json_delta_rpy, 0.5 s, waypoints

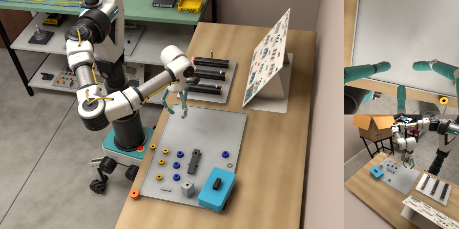R 440 -188 98, 0 0 -100, -15 -99 0, 43, tips 0 -28 200, 24 14 200, -24 14 200. Base. Camera 1021 -1274 1375, -34 60 -72, 91 40 -9

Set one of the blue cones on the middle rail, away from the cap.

{"arm": {"position": {"x": 53.6, "y": -137.7, "z": -13.4}, "rotation": {"roll": -0.4, "pitch": -0.5, "yaw": 6.3}, "thumb": {"thumb_x": 0.0, "thumb_y": 0.1, "thumb_z": 0.0}, "index": {"index_x": -0.2, "index_y": 0.0, "index_z": 0.0}, "middle": {"middle_x": 0.1, "middle_y": -0.1, "middle_z": 0.0}}, "base": {"forward": 0.0, "left": -0.2, "turn_left": 0.0}}
